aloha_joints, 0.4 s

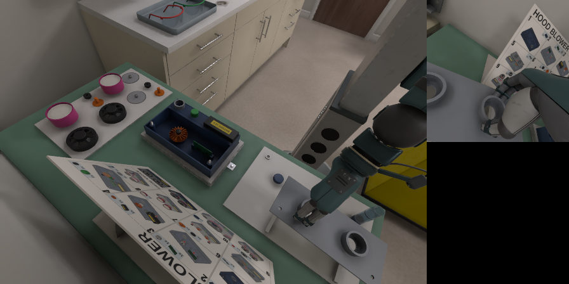R joints 108 43 113 -13 2, -96 -533 112, 1 -1 -100, -33 -94 1, 42, tips 15 18 124, 24 75 125, 6 75 125. Torso joints 738. Base. Camera -219 -793 563, -29 50 -81, 81 58 6
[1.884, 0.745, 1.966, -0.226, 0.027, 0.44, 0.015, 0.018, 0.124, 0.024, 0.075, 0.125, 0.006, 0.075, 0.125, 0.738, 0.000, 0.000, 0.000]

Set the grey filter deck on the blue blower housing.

[1.844, 0.650, 2.105, -0.277, 0.092, 0.28, 0.018, 0.051, 0.115, 0.022, 0.058, 0.121, 0.006, 0.059, 0.120, 0.738, 0.000, 0.000, -0.001]
